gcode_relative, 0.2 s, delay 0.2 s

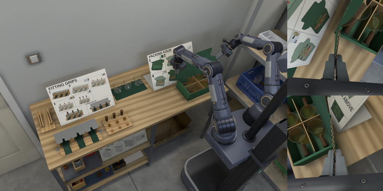R 616 -231 1064, 22 53 -82, 93 -38 0, 2. L 617 158 1066, 6 -13 -99, -93 -38 0, 2. Base. Camera -352 1044 2323, 54 -34 -77, -48 -88 5

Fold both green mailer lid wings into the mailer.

T1 G91 G1 X-6.1 Y4.4 Z-0.1 A-0.1 B-0.1 C-7.7 S3.5
T2 G91 G1 X-5.5 Y-5.2 Z-0.1 A-0.4 B0.3 C8.0 S3.6
